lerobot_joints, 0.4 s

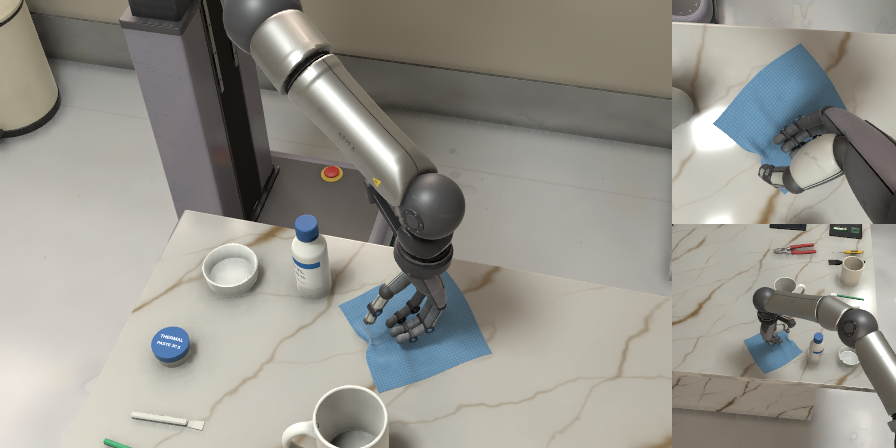R joints 122 60 13 51 -52 -70 -63, 388 -575 37, -57 -42 -71, 57 42 -71, 27, tips 13 20 104, 18 59 106, 3 59 105, -11 59 102. Torso joints 665. Camera 586 -1226 995, -23 62 -75, 96 28 -7
{"j1.pos": 121.7, "j2.pos": 59.7, "j3.pos": 12.8, "j4.pos": 51.5, "j5.pos": -51.7, "j6.pos": -69.5, "j7.pos": -63.0, "grip.pos": 33, "thumb_x.pos": 12.9, "thumb_y.pos": 19.8, "thumb_z.pos": 104.3, "index_x.pos": 17.7, "index_y.pos": 59.2, "index_z.pos": 105.6, "middle_x.pos": 3.1, "middle_y.pos": 58.9, "middle_z.pos": 104.9, "ring_x.pos": -10.5, "ring_y.pos": 59.1, "ring_z.pos": 102.5, "t1.pos": 664.9}

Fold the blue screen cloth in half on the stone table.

{"j1.pos": 132.3, "j2.pos": 72.3, "j3.pos": 15.0, "j4.pos": 54.0, "j5.pos": -48.9, "j6.pos": -67.6, "j7.pos": -71.7, "grip.pos": 33, "thumb_x.pos": 12.9, "thumb_y.pos": 19.5, "thumb_z.pos": 104.3, "index_x.pos": 17.7, "index_y.pos": 59.4, "index_z.pos": 105.6, "middle_x.pos": 3.2, "middle_y.pos": 58.4, "middle_z.pos": 105.3, "ring_x.pos": -10.5, "ring_y.pos": 58.8, "ring_z.pos": 102.4, "t1.pos": 664.9}
